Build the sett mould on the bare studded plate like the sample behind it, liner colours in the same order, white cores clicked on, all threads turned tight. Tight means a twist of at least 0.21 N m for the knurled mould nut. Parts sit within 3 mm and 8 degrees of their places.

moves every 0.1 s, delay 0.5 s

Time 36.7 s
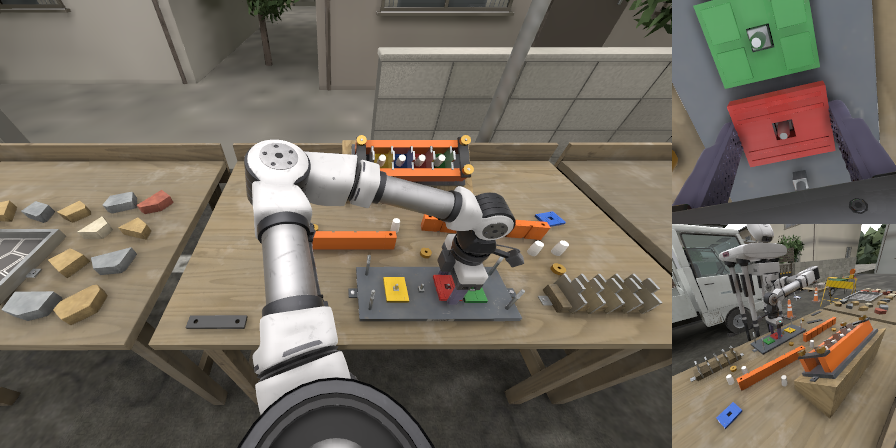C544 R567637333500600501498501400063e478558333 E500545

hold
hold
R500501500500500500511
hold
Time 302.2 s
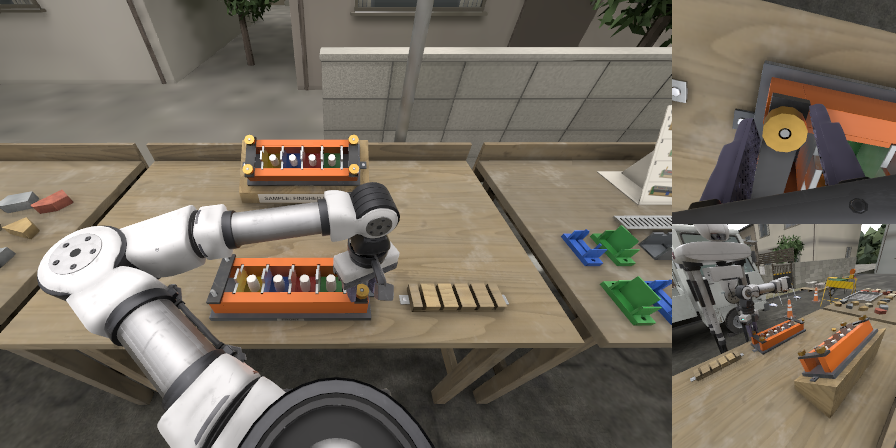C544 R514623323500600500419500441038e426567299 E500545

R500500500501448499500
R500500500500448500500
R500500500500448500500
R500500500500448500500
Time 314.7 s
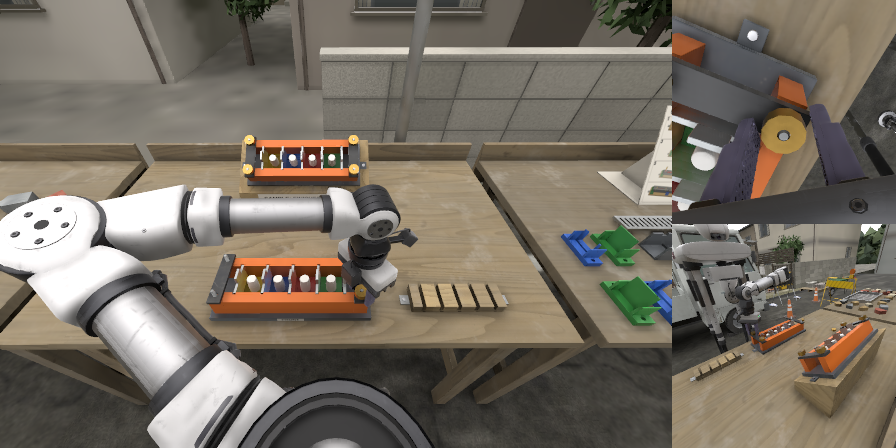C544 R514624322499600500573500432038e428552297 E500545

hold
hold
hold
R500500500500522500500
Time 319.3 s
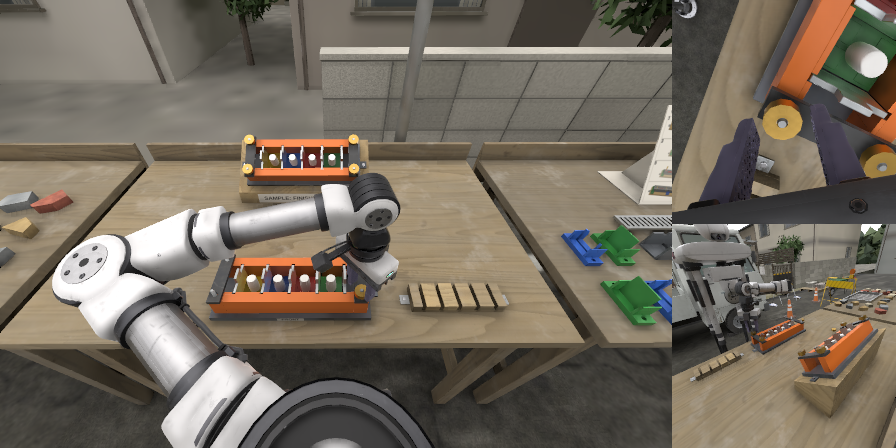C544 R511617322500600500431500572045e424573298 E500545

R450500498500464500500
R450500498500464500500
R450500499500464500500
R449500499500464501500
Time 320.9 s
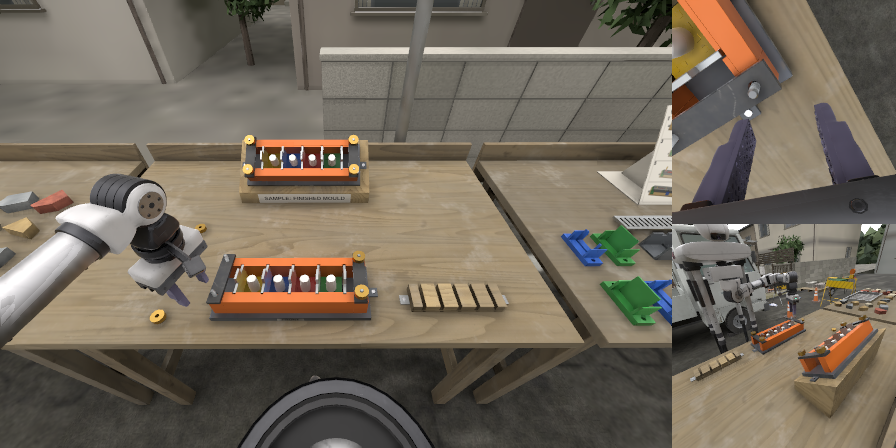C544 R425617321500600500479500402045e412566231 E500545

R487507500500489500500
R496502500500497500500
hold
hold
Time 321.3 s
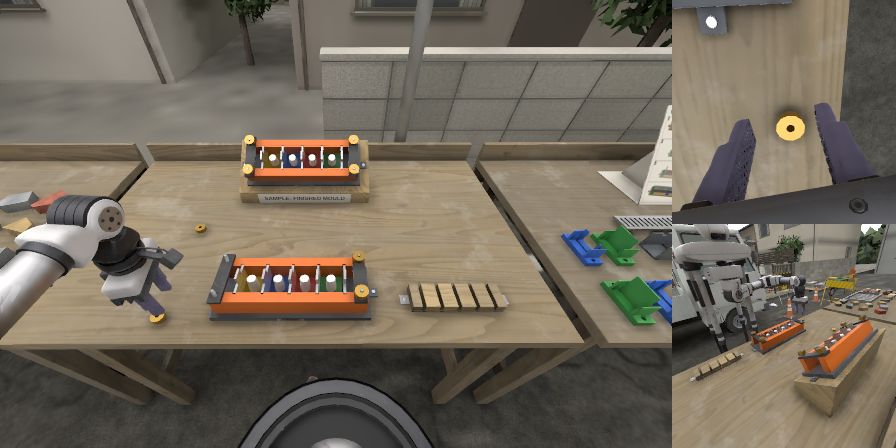C544 R407626320500600499527499404045e412569230 E500545

R497510498501504500500
R494521497501508500500
R494525497500507500500
R497524498500504500500
R499520499
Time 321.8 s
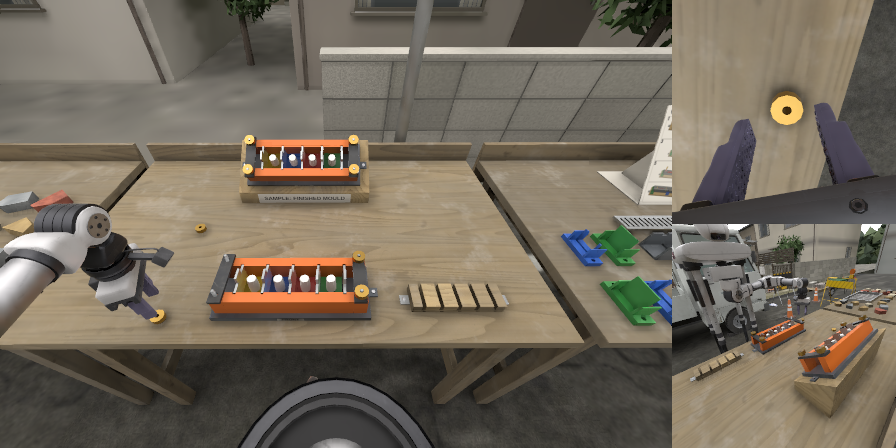C544 R404628320500600499537499407045e412569230 E500545

R500515500
hold
R500502500
hold
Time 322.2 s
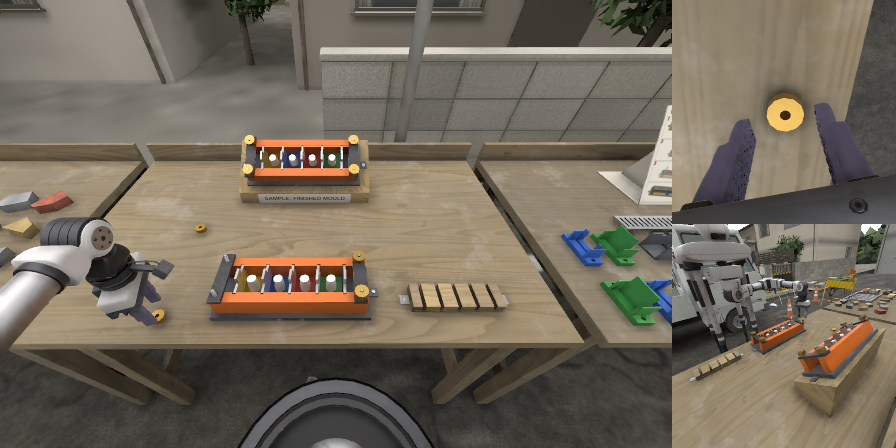C544 R401636319500600500529500404045e411575229 E500545

R500500500500500501479
hold
R500500500500500500500
hold
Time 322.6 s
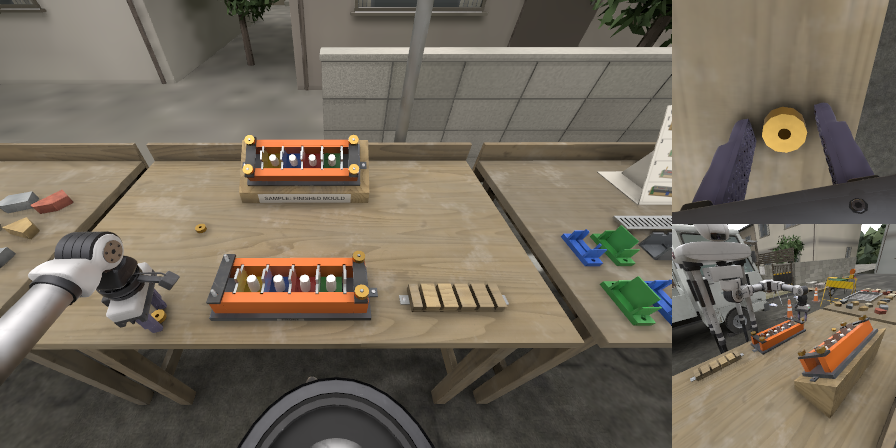C544 R401641319500600500528500404045e411576229 E500545

hold
hold
R500500500500500500494
hold
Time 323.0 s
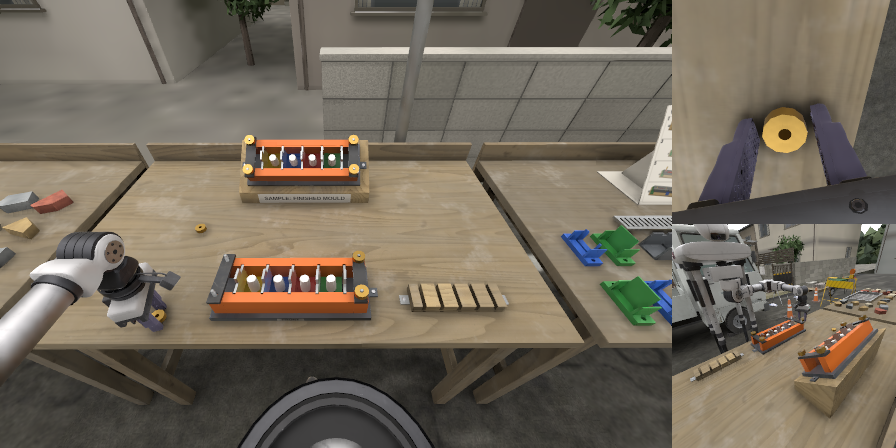C544 R401641319500600500528500404029e411576229 E500545

hold
R502489500500496500500
R504478500500491500500
R509476501500479500500
R513480501500468500500
R517483502500463500500
R518483502500462500500
R519484502500462500500
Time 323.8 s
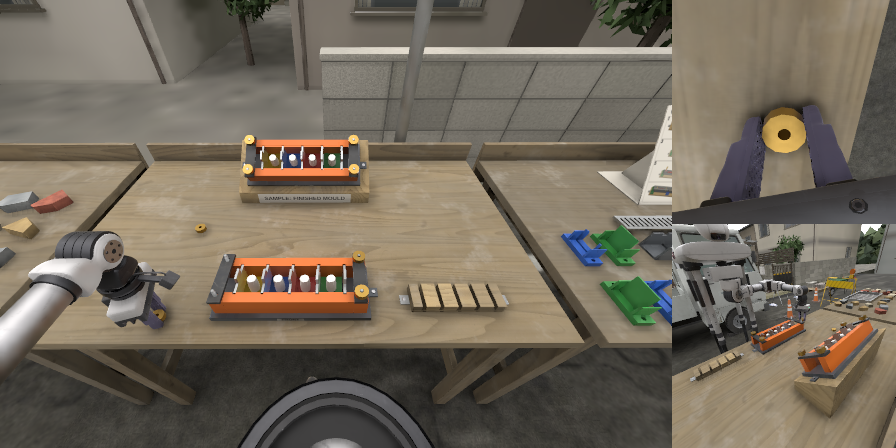C544 R402638319500600500532500405029e412574229 E500545

R519484502500462500500
R519484502500462500500
R519484502500462500500
R519484502500462500500
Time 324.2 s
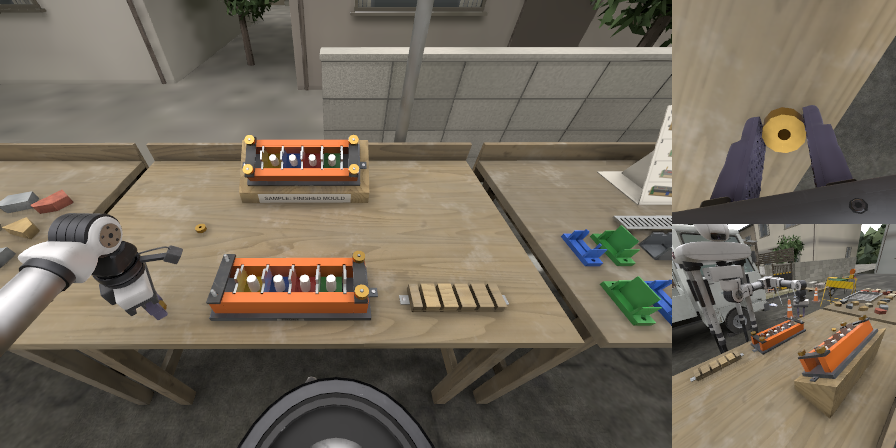C544 R408630320500600500572500430029e412568229 E500545

R519485501500462500500e502487502
R520486502500462500500
R521488502500462500500
R522491502500462500500
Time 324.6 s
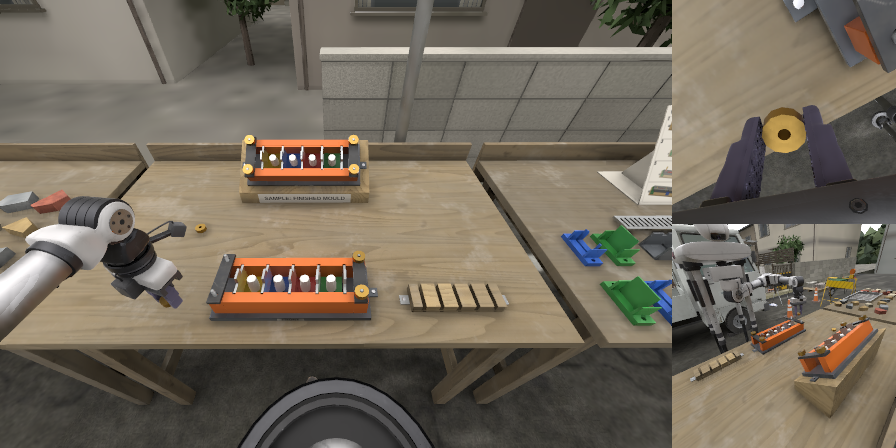C544 R416623320500600500598500480029e413562230 E500545

R523495502500462500500
R524498503500462500500
R523500502500463500500
R520504502500465500500e499499506
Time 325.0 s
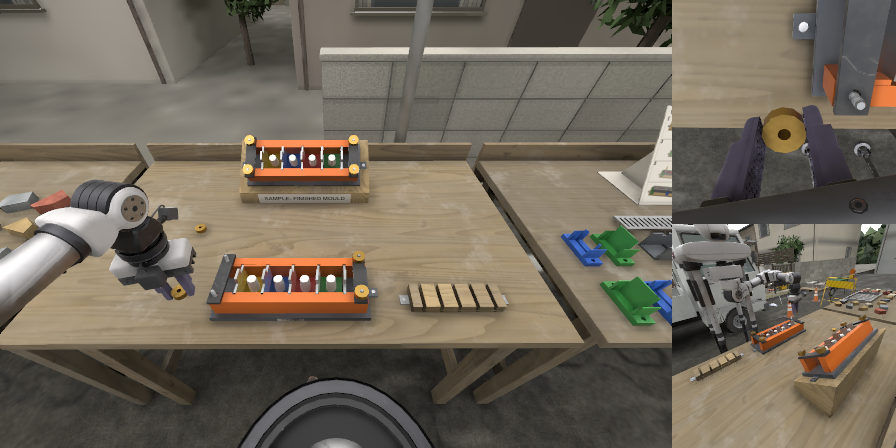C544 R425617321500600500593500536029e414556231 E500545

R515507502500470500500e496509507
R509505501500482500500e497507503
Re499503500
hold
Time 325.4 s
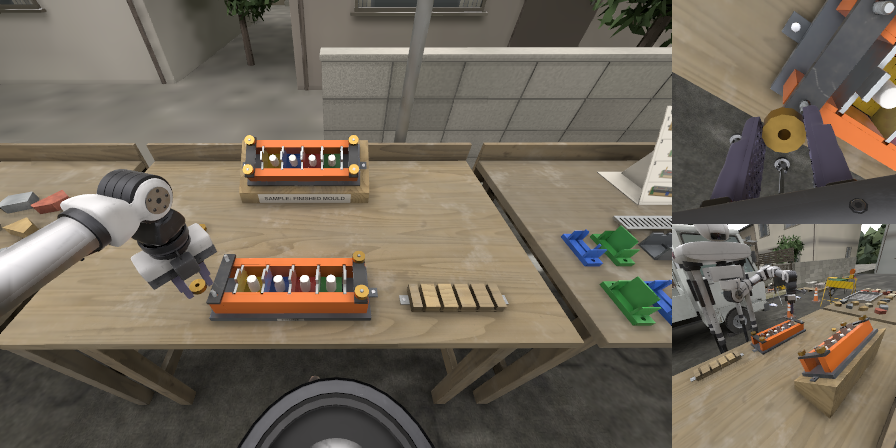C544 R435615322500600500559500581029e415548234 E500545

R499500500500500500500
hold
R500500500
R499500500
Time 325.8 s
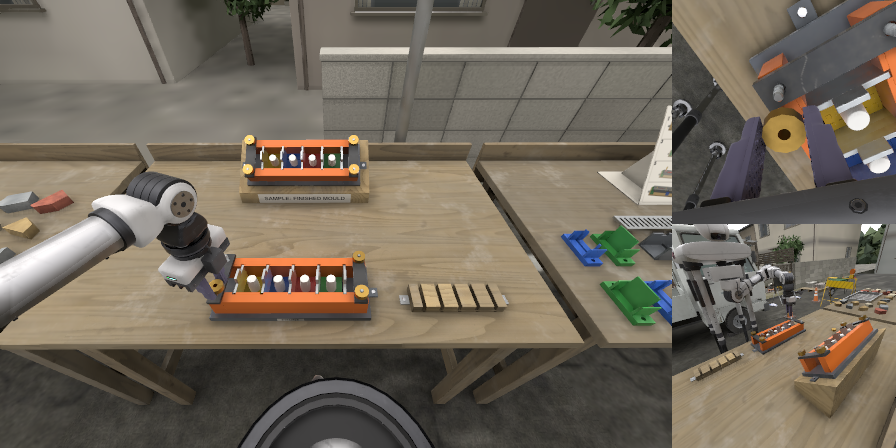C544 R441617322500600500527500596029e414551236 E500545

R498500501
R496501501
R496501501
R496501501
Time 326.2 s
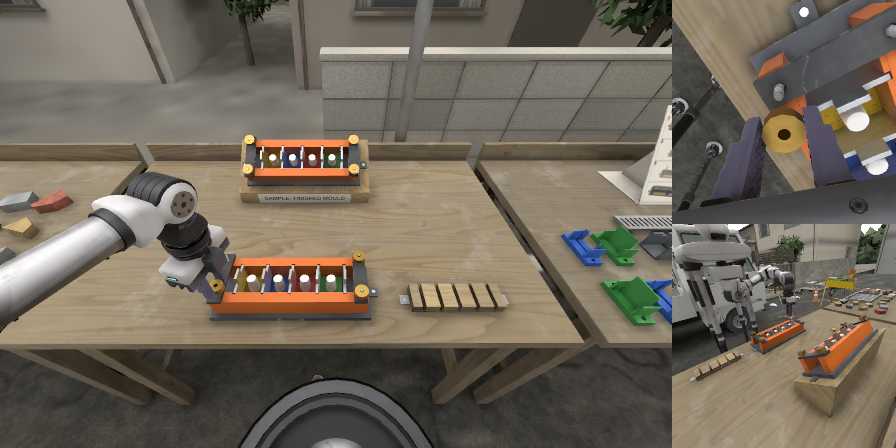C544 R441617322500600500527500596029e414551236 E500545

R496500501
R496500501
R496501501
R496501501
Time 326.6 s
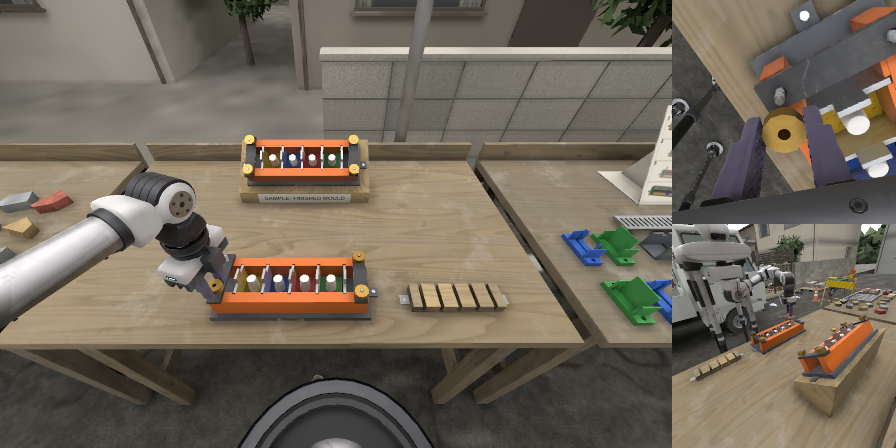C544 R439617323500600499527500596029e414551236 E500545

R496501501
R497502501
R499503500
R500504500
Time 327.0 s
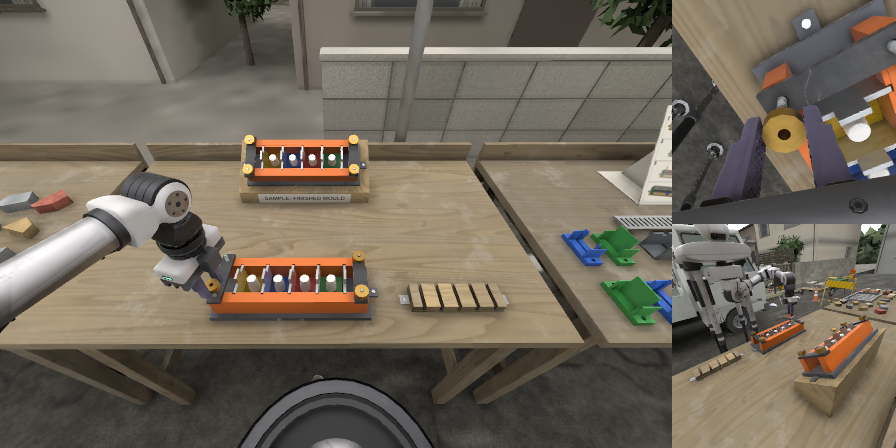C544 R438617323500600500527500596029e414552236 E500545

R500505500
R500505500
R500504500
R501504500
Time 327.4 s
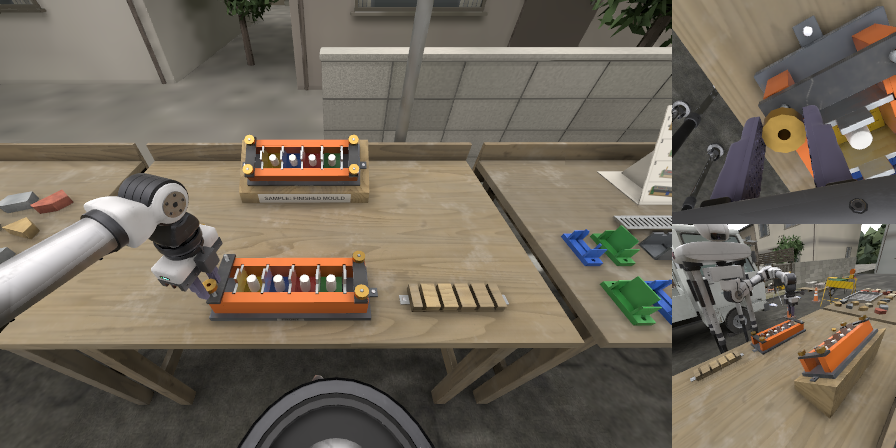C544 R436618324500600500527500596029e414552236 E500545

R501504500
R500505500
R500505500
R500503500
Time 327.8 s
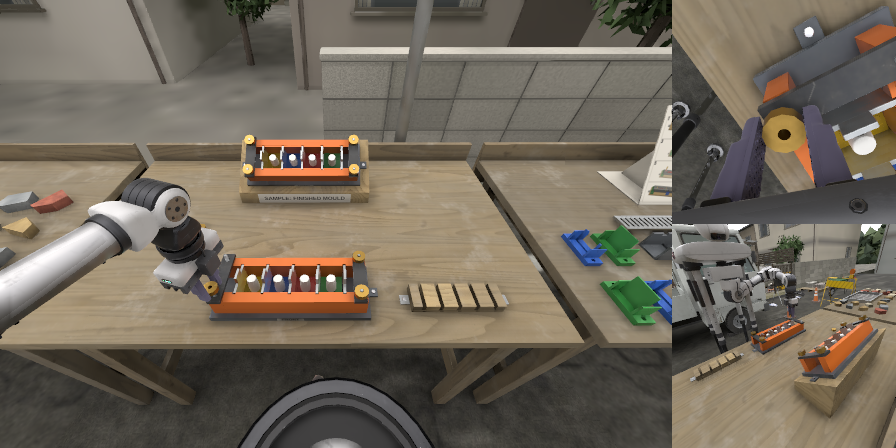C544 R436620323500600499527500596029e414553236 E500545

R500502500
hold
hold
R500502500500523500500
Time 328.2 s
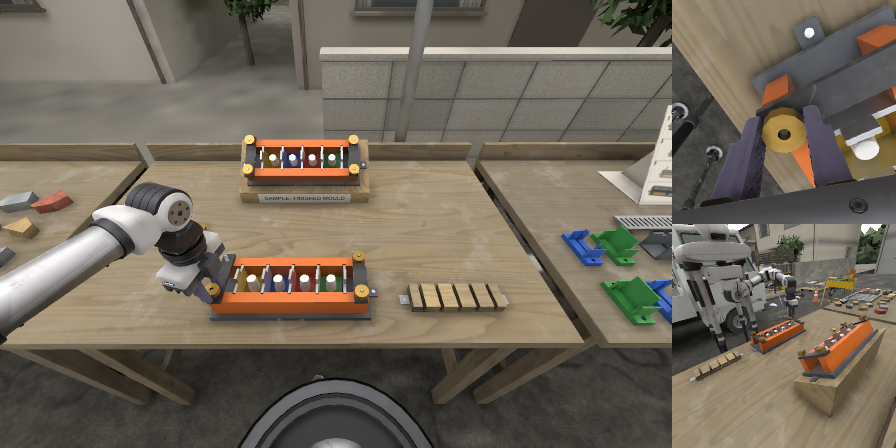C544 R436622323500600500527500596029e413554236 E500545

R500502501500546500500
R500502501500555500500
R500502501500555500500
R500502501500556499500
R500502501500556499500e497515501
R500501501500556500500
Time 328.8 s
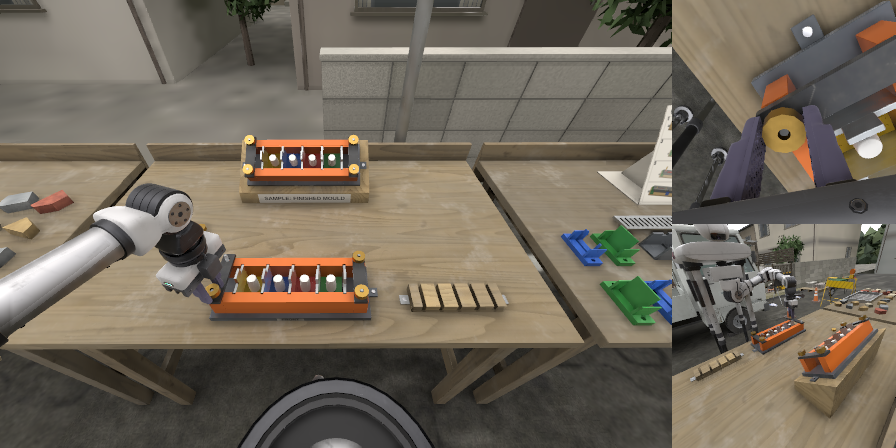C544 R436622324500600500548500588029e413556236 E500545

R501501501500556500500
R501501501500556499500
R500501501500556499500
R500501501500556499500e498514501
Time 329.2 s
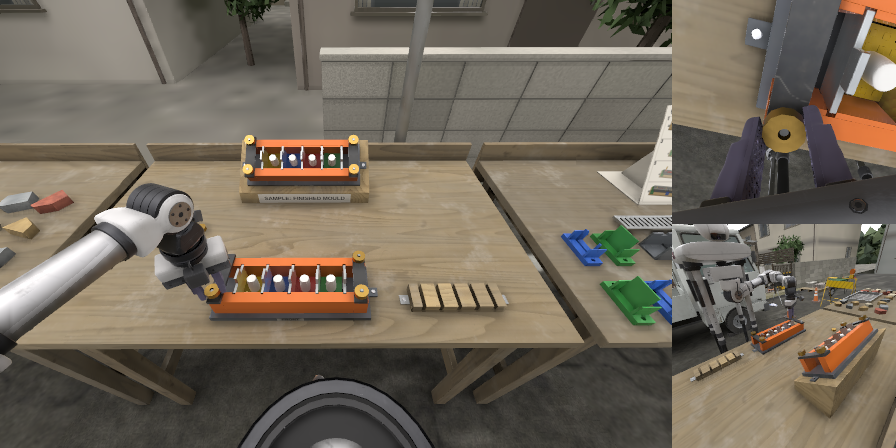C544 R437622324500600500597500524029e412561236 E500545

R500501501500556500500
R501501501500556500500
R501501501500556499500
R500501501500556499500
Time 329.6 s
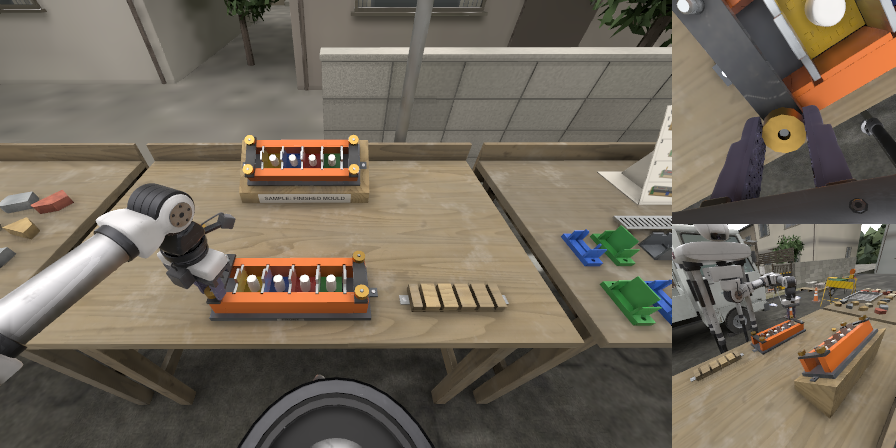C544 R437622324500600500584500445029e411566237 E500545

R500501501500556500500
R500500501500556500500
R500500501500557500500
R500500501500557500500e499511501
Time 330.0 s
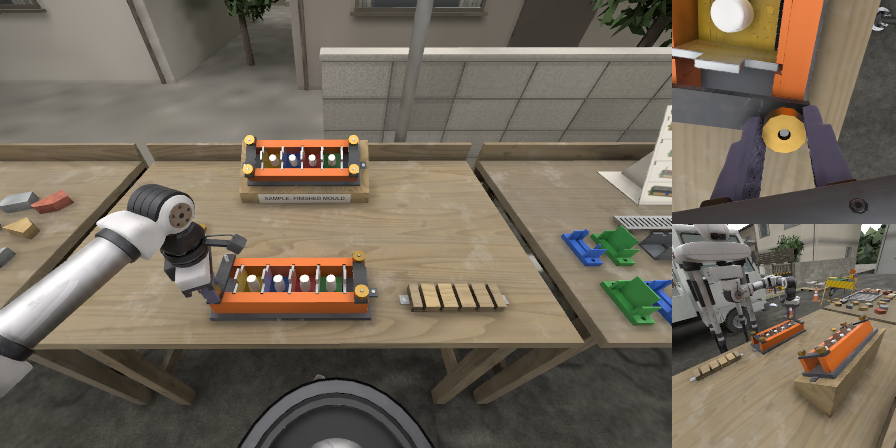C544 R437622323500600500516500401029e410570237 E500545

R500500501500556500500
R500500501500556500500
R500500501500552500510
R501500501500533500509
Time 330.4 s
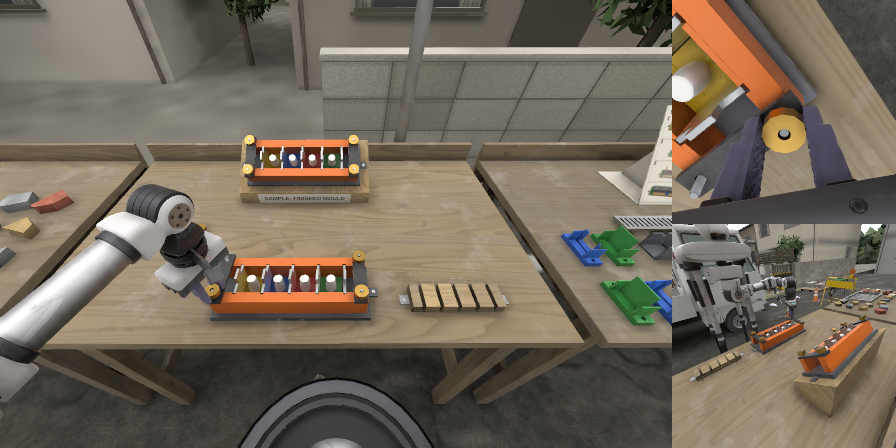C544 R437622323500600500438500422029e410573237 E500545

hold
R501500501500503500500
hold
hold
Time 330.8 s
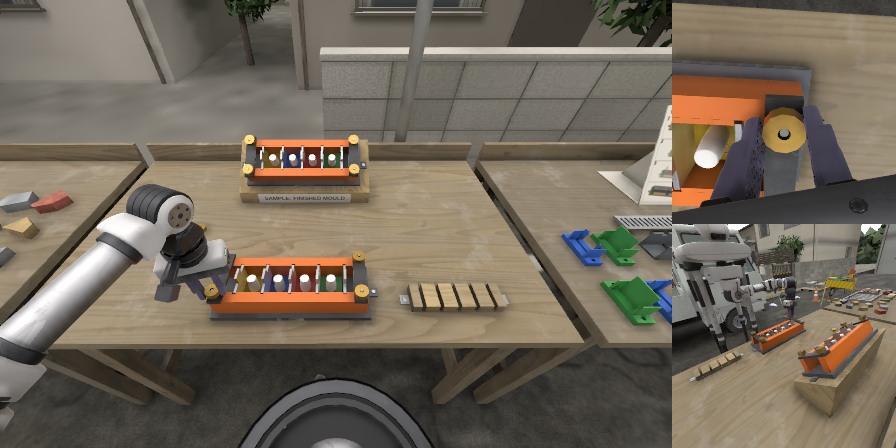C544 R437622323500600500400500492029e410576237 E500545

R500500500500496500500
R500500500500477500500
R500500500500457500500
R500500500500447500500
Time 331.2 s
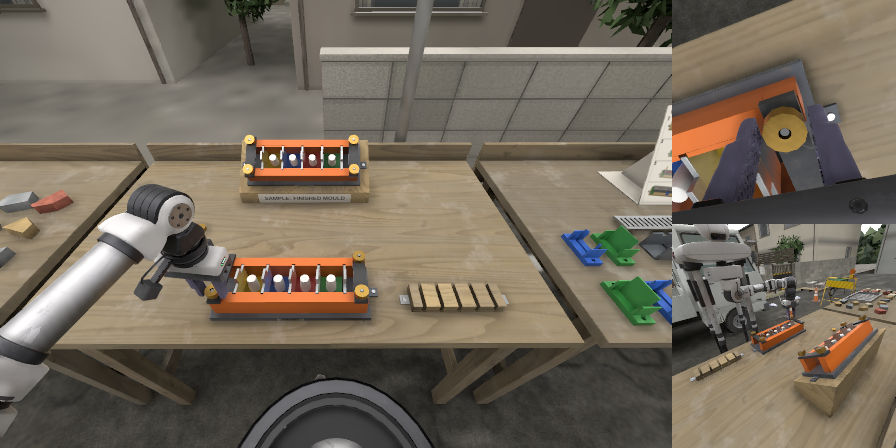C544 R437622323500600500401500513038e410576238 E500545

R500500500500445500500
R500500500500445500500
R500500500500446500500
R500500500500446501500e500496499
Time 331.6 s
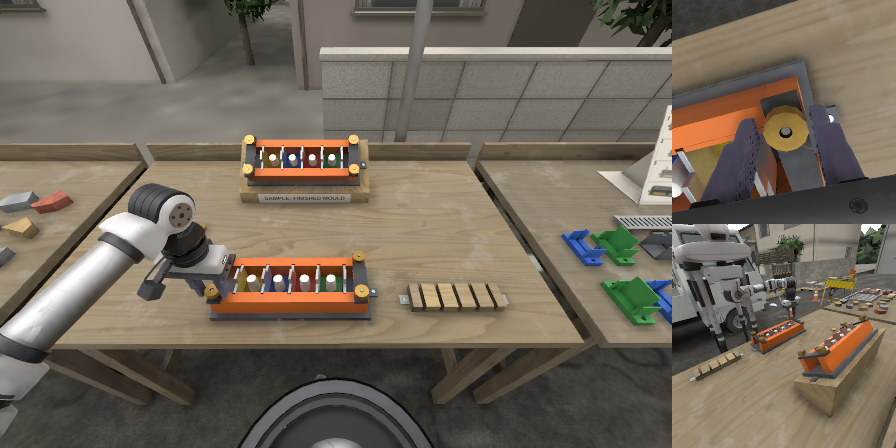C544 R437622323500600500401500489038e410575237 E500545

R500500501500445501500
R500500501501445500500
R500500500501446500500
R500500500500446500500
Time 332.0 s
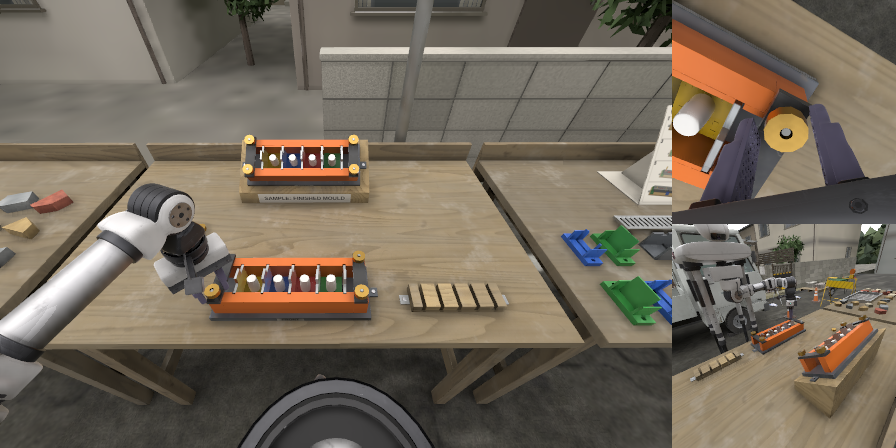C544 R437622323500600499440500420038e410572237 E500545

R500500500500445500500
R499500500500445500500
R499500500500446500500
R500500501500446500500
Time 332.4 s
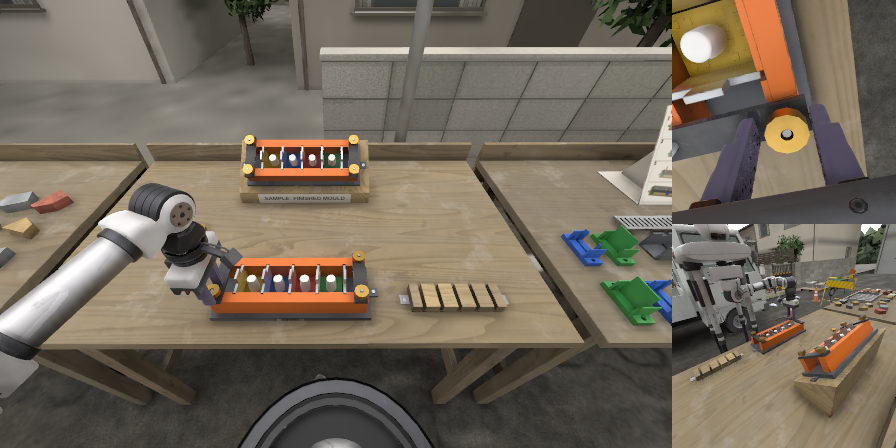C544 R437623324500600500517500402038e410570237 E500545

R500500500500445501500
R499499500500445501500
R500500500500446500500
R500500499500446500500
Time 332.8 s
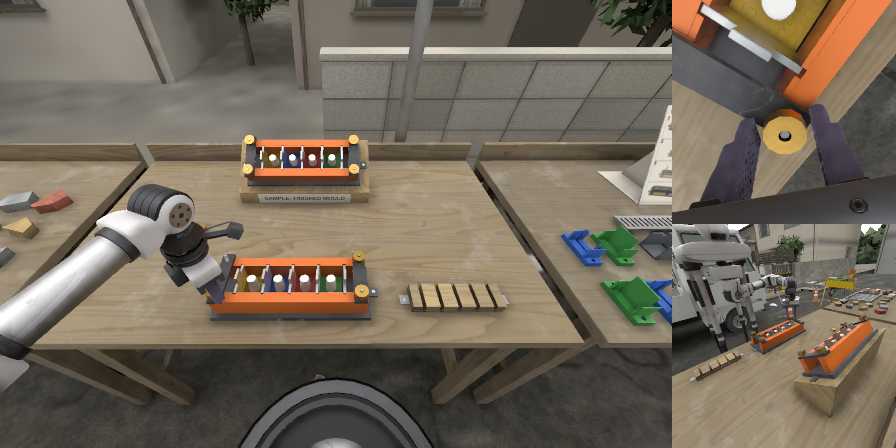C544 R437623324500600500584500445038e411565236 E500545

R500500499500445500500e502491498
R500500499500445501500
R500500500500446501500
R500500500500446500500
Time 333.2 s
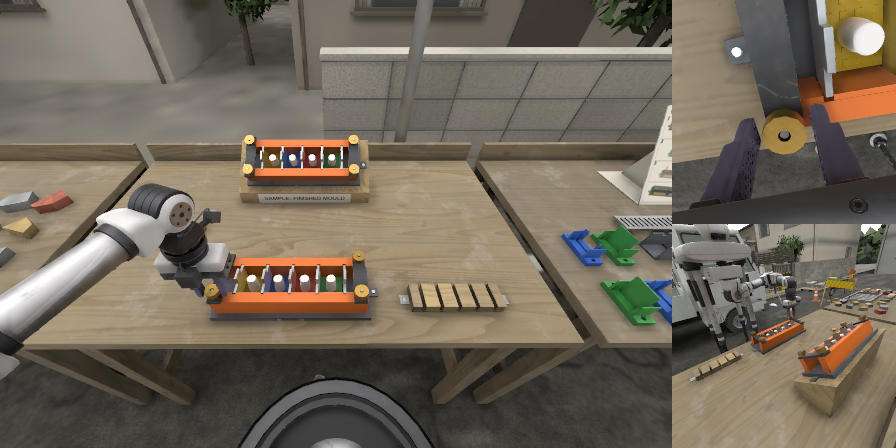C544 R436622324500600500597500524038e412560237 E500545

R500500500501445500500
R500500499500445501500
R500500499500446500500
R500500500500446500500e504487501
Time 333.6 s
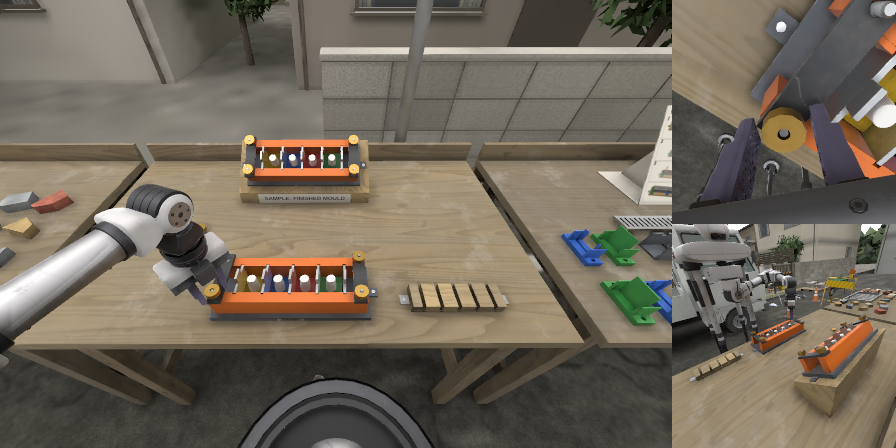C544 R437623323500600499549501587038e413555236 E500545

R500499500500449500485
R500500500500466500500
R500500500500486500500
R501500500500497500500
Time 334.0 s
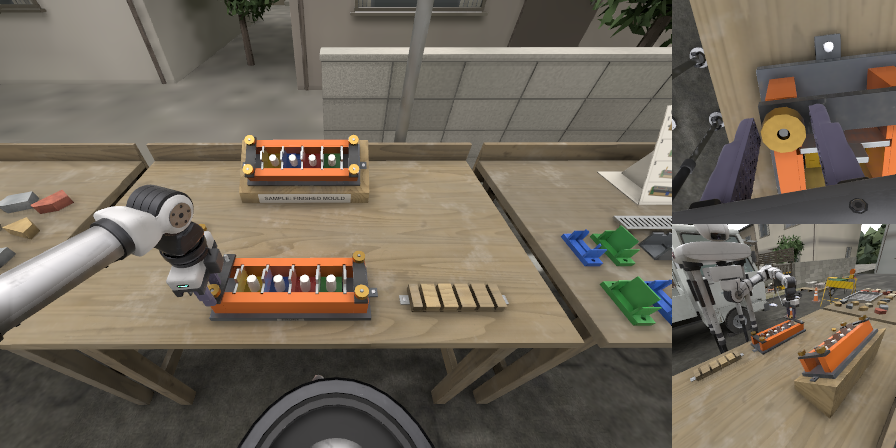C544 R437623323500600500470500595038e415548236 E500545

hold
R500500500500500500500
hold
R500500500500500500495
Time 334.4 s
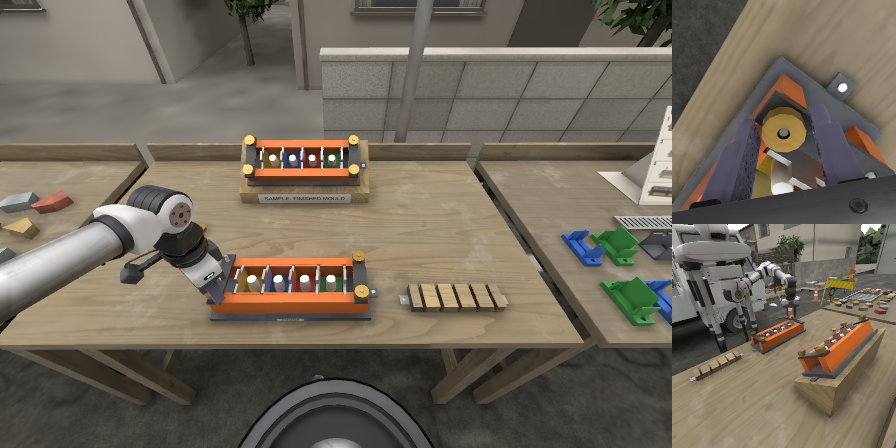C544 R436623323500600500421500561038e416545237 E500545

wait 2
R500500500500523500500
R500500500500545500500
R500500500500553500500e494518498
R500500500500554500500
R500500501500555500500
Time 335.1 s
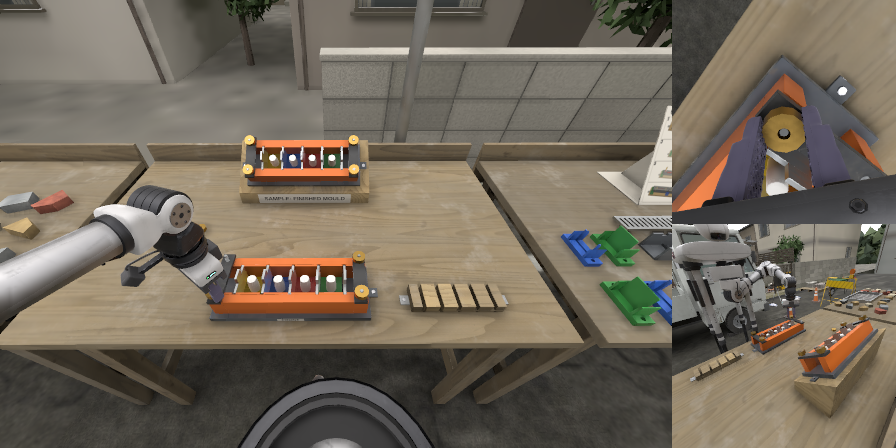C544 R437623323500600500420500560027e417544237 E500545

R500500501500555500500
R500500501500555499500
R500500501500555499500
R500500501500554500500e496516500
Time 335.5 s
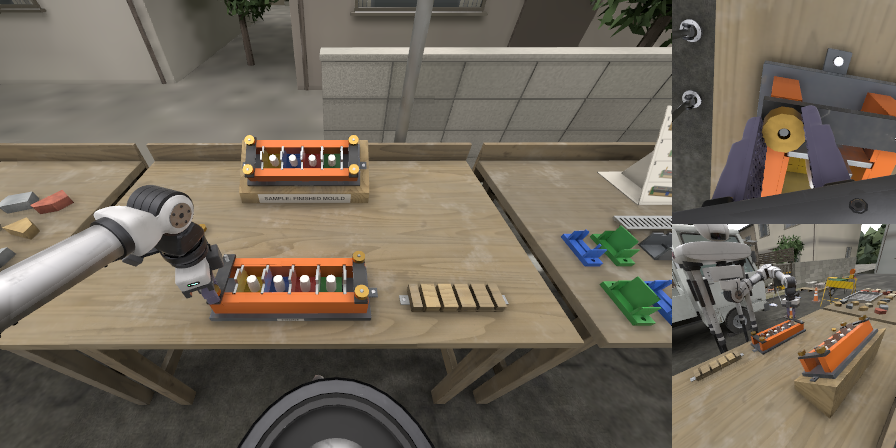C544 R437623323500600500481500598027e414551236 E500545

R500500501500554500500
R500500501500555499500
R500500501500555499500
R500500501500554499500
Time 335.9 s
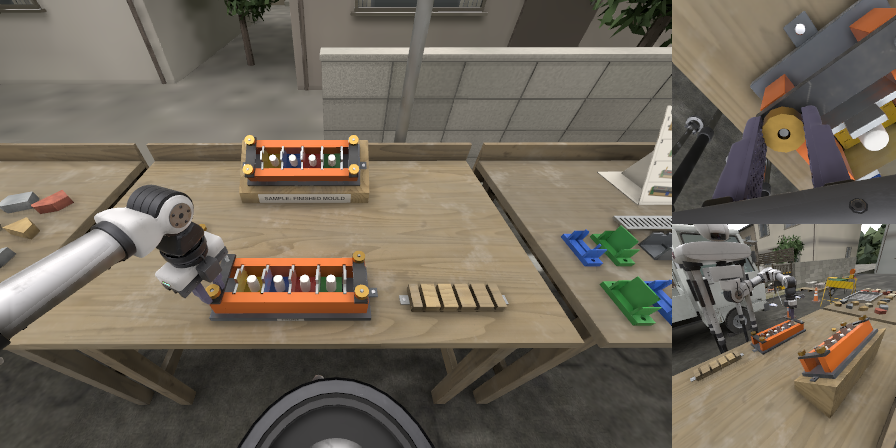C544 R437623323500600500559500580027e413556236 E500545

R500500501500555499500
R501500501500555499500
R501500501500555499500
R501500501500555499500
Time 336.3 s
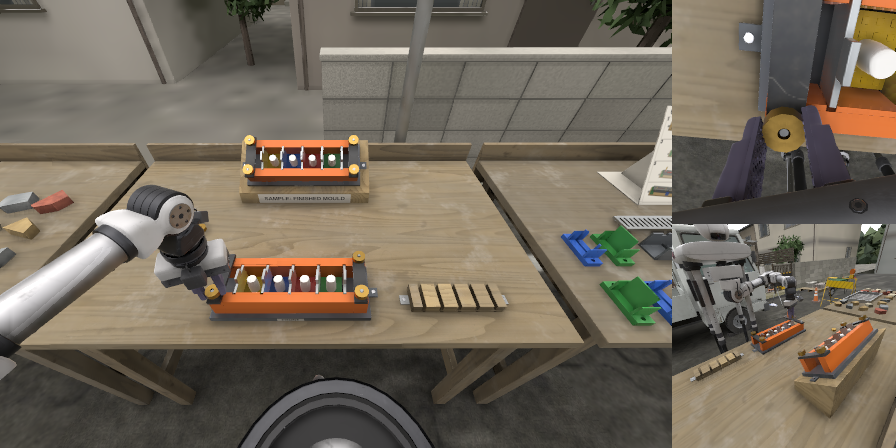C544 R437623323500600500599500512027e411562236 E500545

R501500501500554499500e498514501
R501500501500554499500
R501500501500555499500
R501500501500555499500
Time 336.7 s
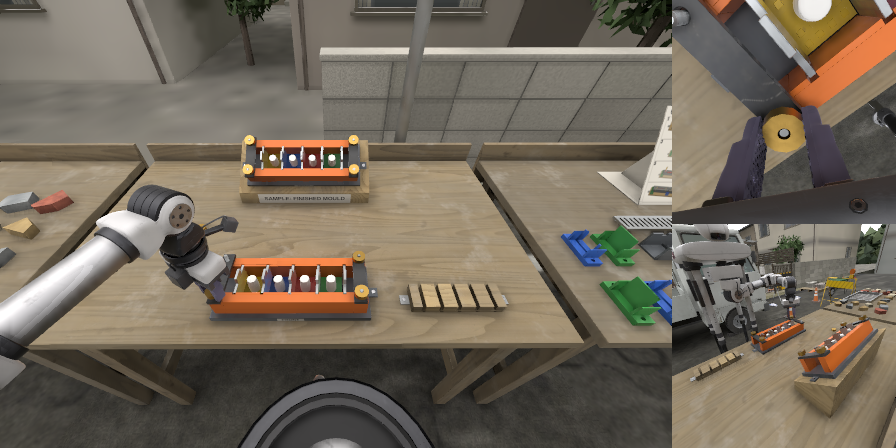C544 R437623323500600500576500436027e411566236 E500545

R501500501500555499500
R501500501500555499500
R501500500500555500500
R501500500500555500500
